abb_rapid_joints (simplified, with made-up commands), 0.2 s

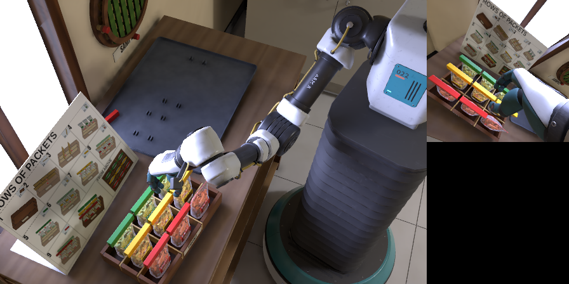R joints 44 8 81 -24 -107 63, 565 -368 1024, 8 11 -99, 23 -97 -9, 33, tips 15 23 124, 23 70 125, 6 70 125, -10 40 66, -22 39 59. Torso joints 380. Base. Camera 959 64 2044, -47 -34 -82, -59 80 0
MoveAbsJ [44.2,7.9,81.4,-23.9,-107.2,63.4], v10, fine, tool0;
g_MoveTo 32.6;
Set_thumb [14.9,22.7,124.3];
Set_index [23.3,70.3,125.1];
Set_middle [5.9,70.1,124.9];
Set_ring [-9.7,40.2,65.8];
Set_little [-21.6,38.9,59.5];
Set_torso [380.2];
Set_base [0.0,0.0,0.0];

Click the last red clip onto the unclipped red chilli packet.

MoveAbsJ [42.4,15.7,85.7,-18.3,-107.5,61.0], v300, fine, tool0;
Set_thumb [14.7,22.9,124.2];
Set_index [23.3,70.2,125.0];
Set_middle [6.3,69.8,125.0];
Set_ring [-9.7,40.3,66.6];
Set_little [-21.4,38.9,59.5];
